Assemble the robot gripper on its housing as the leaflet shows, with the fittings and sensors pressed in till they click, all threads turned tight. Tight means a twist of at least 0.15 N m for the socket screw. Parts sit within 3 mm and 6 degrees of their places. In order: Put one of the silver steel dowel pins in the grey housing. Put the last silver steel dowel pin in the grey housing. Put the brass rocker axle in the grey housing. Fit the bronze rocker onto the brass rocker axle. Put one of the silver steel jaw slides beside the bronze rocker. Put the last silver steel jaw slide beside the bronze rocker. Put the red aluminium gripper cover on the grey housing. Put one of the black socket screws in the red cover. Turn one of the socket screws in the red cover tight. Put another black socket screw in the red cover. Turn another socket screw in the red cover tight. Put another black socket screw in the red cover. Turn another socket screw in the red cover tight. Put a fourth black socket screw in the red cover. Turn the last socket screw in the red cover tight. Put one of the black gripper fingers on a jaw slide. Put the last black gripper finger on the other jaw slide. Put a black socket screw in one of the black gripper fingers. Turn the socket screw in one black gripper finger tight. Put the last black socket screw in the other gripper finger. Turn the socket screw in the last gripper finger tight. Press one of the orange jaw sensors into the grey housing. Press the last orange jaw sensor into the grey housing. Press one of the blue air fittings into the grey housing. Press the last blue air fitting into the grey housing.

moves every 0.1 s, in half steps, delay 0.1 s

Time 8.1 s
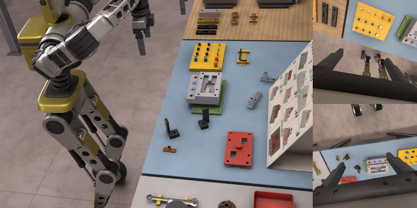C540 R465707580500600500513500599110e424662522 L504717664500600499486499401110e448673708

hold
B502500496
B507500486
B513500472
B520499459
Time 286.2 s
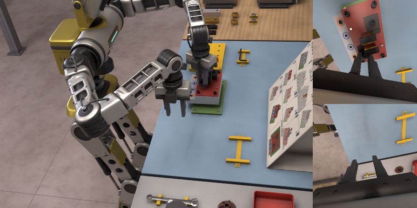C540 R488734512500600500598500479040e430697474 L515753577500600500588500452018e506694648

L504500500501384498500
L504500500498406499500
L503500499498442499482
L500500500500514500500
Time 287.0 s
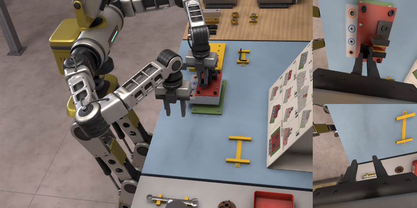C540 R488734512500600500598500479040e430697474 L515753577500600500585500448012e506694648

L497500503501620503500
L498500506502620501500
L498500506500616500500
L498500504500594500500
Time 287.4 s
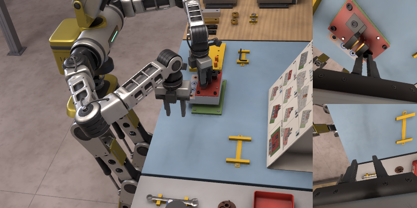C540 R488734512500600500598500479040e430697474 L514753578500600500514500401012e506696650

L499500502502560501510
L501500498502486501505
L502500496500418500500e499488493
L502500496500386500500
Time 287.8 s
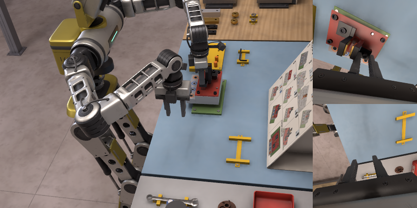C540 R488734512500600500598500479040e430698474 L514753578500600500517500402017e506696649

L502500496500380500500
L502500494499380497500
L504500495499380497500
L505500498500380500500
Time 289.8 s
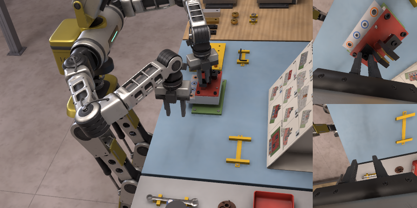C540 R488734512500600500598500479040e430698474 L516753577500600500598500520017e506694648

L493502501500618500500
L495502502500620500500
L497502503502620501500
L496502505501620503500e500500504
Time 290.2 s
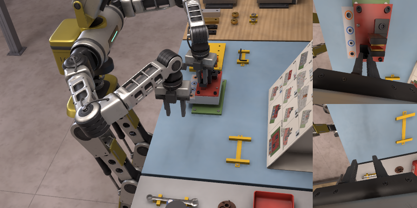C540 R488734512500600500598500479040e430698474 L515753577501600500579499438012e506695648

L498502506501620503500
L498502506499616502500
L500502504500594500500
L501502503502558501510
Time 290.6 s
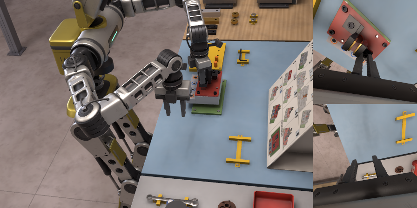C540 R488734512500600500598500479040e430698474 L514753578500600499505499400012e506696650

L501502498502486501506
L502502496500418500500
L502500496500386500500
L502498494501380498500
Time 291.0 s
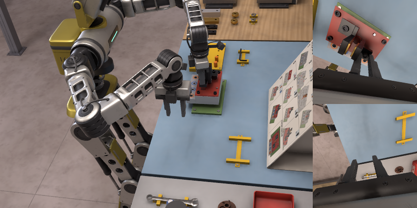C540 R488734512500600500598500479040e430698474 L514754578500600500528500404018e506696649

L502498494499380497500
L504500495498380499500
L505500498498380499500e499490497
L505500498500384500500
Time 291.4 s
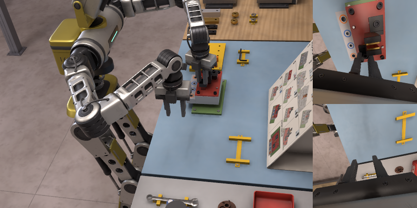C540 R488734512500600500598500479040e430697474 L515754577500600500593500462018e506694648

L504500500500406500500
L502500501500442500482
L499500502500514500500
L496500500500582500500
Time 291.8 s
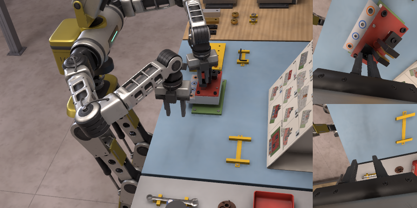C540 R488734512500600500598500479040e430697474 L516754577500600500599500516012e506694648

L496500500500614500500
L495500502500620500500
L497500503500620500500
L496500505502620501500
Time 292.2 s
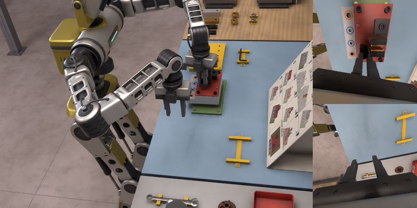C540 R488734512500600500598500479040e430697474 L515754577500600500579500438012e506696649

L498500506502620501500e499496506
L498500506502616501500
L498500504502594501500
L499500502500560500510
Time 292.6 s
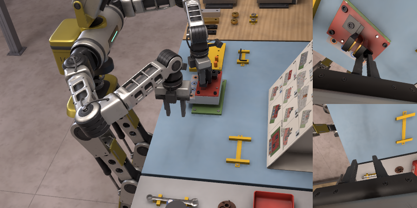C540 R488734512500600500598500479040e430698474 L514754578501600500505500400012e506696650

L501500498500486500506
L502500496500418500500
L502500494500386500500
L502500494500380500500
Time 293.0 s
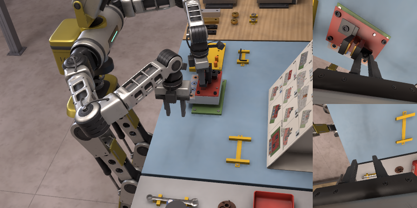C540 R488734512500600500598500479040e430698474 L514754578500600500528500404018e506695649

L502500496500380500500
L503500497498380499500
L505500498499380497500
L507500499500384500500
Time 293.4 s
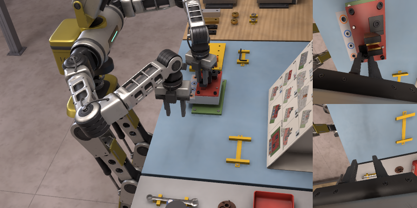C540 R488734512500600500598500479040e430698474 L515754577500600500592500462018e506695648

L504500500500406500500e498486499
L502500501500442500482
L498498499500514500500
L496500500500582500500
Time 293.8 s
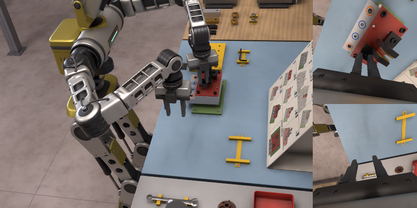C540 R488734512500600500598500479040e430697474 L516754577500600500599500516012e506693648

L496500500500614500500
L495500502500620500500
L495500502502620501500
L497500503502620501500
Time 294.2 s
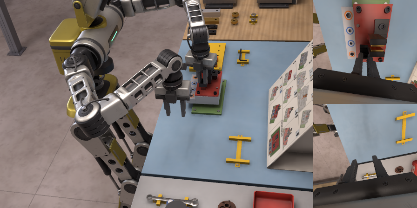C540 R488734512500600500598500479040e430697474 L515754577501600500579499438012e506695649

L496500505501620503500
L498500506501616503500
L498500504502594501500
L499500502500558500510
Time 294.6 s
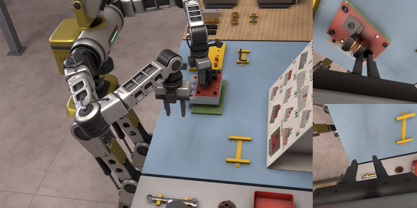C540 R488734512500600500598500479040e430697474 L514754578500600500505500400012e506696650

L501500498500486500506
L502500496500418500500
L502500496500386500500
L502500496500380500500e499488493
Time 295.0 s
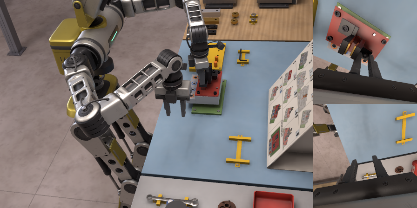C540 R488734512500600500598500479040e430697474 L514754578500600500528500404018e506696649

L504500495500380500500
L504500495499380497500
L505500498501380498500
L504500500500384500500
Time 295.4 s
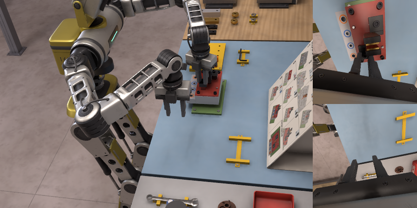C540 R488734512500600500598500479040e430697474 L515754577500600500592500462018e506694648

L504500500498406499500
L504500500498442499482
L500500500500514500500
L496500500502582501500
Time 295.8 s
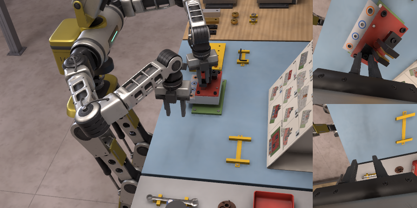C540 R488734512500600500598500479040e430697474 L516754577500600500599500516012e506694648

L493500501500614500500
L495500502500620500500
L495500502502620501500
L497500503501620503500
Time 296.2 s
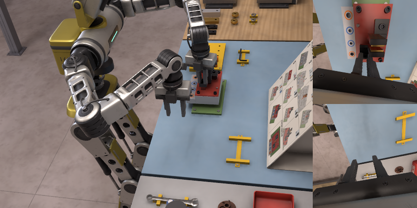C540 R488734512500600500598500479040e430697474 L515754577501600500579500438012e506696649

L496500505501620503500e500500504
L498500506500616500500
L498500504500594500500
L501500503502558501510
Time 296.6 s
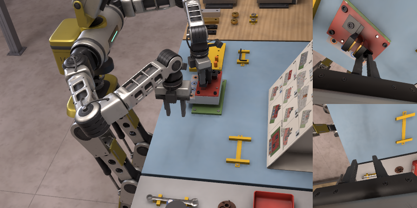C540 R488734512500600500598500479040e430697474 L514754578501600500505500400012e506696650

L501500498502486501505
L500500496500418500500
L502500496500386500500
L503500497500380500500
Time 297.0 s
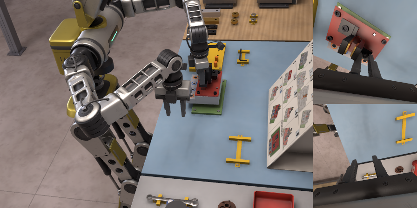C540 R488734512500600500598500479040e430697474 L514754578500600500528500404017e506696649

L504500495498380499500
L504500495499380497500e499488493
L503500497501380498500
L505500498500384500500
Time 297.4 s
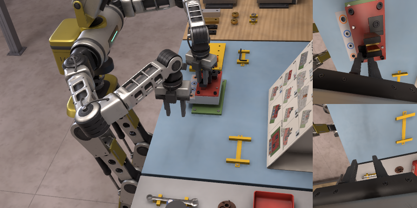C540 R488734512500600500598500479040e430697474 L515754577500600500592500462017e506694648

L504500500498406499500
L504500502498434499500
L502500501500464500500
hold
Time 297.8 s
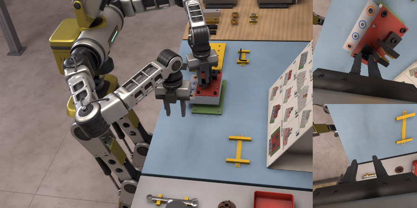C540 R488734512500600500598500479040e430697474 L516754577500600500597500523017e506694648

hold
hold
L497500501500550500483
L496500500500600500500
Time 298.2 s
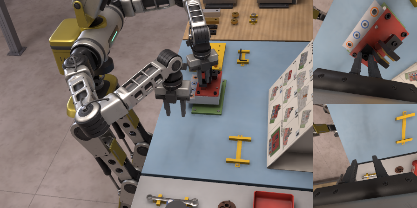C540 R488734512500600500598500479040e430697474 L516754577500600500598500521016e506694648

L495502502500618500500
L495502502500620500500
L497502503502620501500
L497502503502620501500
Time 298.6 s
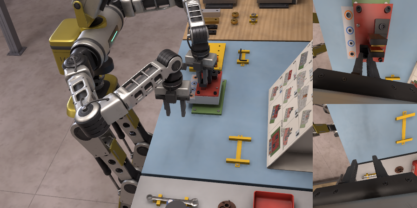C540 R488734512500600500598500479040e430697474 L515754577500600500579499438012e506696649

L498502506502620501500
L498502506502616501500
L500502504502594501500
L501502503499558502510e500494500
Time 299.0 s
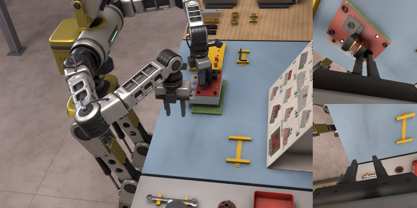C540 R488734512500600500598500479040e430697474 L514754578501600500505500400012e506697650

L501502498499486502506
L500500496500418500500
L501498494501386498500
L502500494501380498500
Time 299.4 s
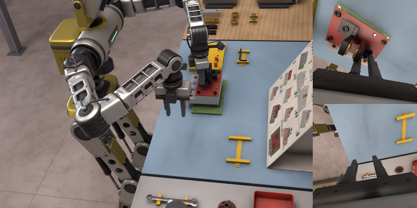C540 R488734512500600500598500479040e430697474 L514754578500600500528500404018e506695649

L504500495500380500500
L503500497498380499500
L505500498498380499500
L505500498500384500500
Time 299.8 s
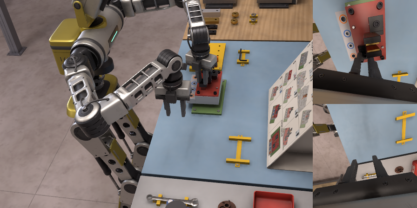C540 R488734512500600500598500479040e430697474 L515754577500600500592500462018e506695648

L504500500500406500500
L502500501501442498482
L500500500500514500500
L496500498500582500500
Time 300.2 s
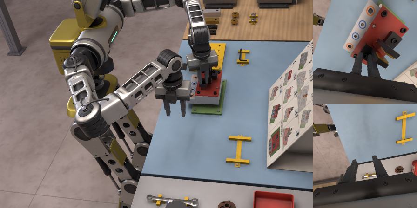C540 R488734512500600500598500479040e430697474 L516754577500600500599500516012e506694648

L496500500500614500500
L495500502500620500500
L497500503500620500500
L496500505499620502500
